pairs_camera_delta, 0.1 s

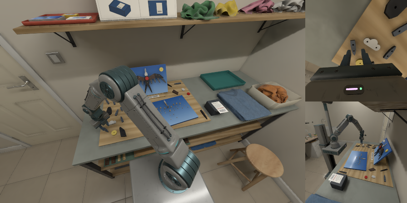R -342 183 734, 1 69 73, 56 -60 56, 32. Base. Head -14 47. Camera 1543, 0 -68 -73

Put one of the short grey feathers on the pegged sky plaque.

position x=-7 y=+8 z=+5 rotation rx=+0.1 ry=-0.5 rz=-0.1 | base forward=+0 left=+0 turn_left=+0.0 | head pan=+0.1 tilt=+0.0
